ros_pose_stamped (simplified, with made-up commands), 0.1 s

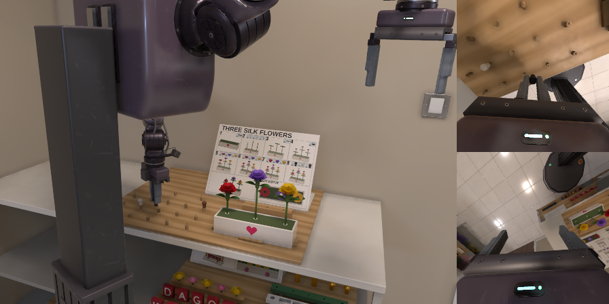R 290 -438 558, 0 0 -100, 0 100 0, 110. L 247 294 98, 0 0 -100, -9 -100 0, 15. Base. Camera -395 -692 622, 68 68 -29, 71 -70 3
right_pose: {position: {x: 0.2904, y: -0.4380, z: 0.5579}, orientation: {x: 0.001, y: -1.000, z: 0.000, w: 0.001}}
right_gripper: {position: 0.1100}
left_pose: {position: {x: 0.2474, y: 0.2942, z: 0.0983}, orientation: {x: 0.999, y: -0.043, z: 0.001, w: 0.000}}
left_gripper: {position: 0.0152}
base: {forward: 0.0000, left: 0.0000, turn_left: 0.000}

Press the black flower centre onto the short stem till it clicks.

right_pose: {position: {x: 0.2904, y: -0.4382, z: 0.5579}, orientation: {x: 0.001, y: -1.000, z: 0.000, w: 0.001}}
left_pose: {position: {x: 0.2694, y: 0.2644, z: 0.1228}, orientation: {x: 0.999, y: -0.043, z: 0.000, w: -0.001}}
left_gripper: {position: 0.0002}
base: {forward: 0.0000, left: 0.0001, turn_left: 0.000}
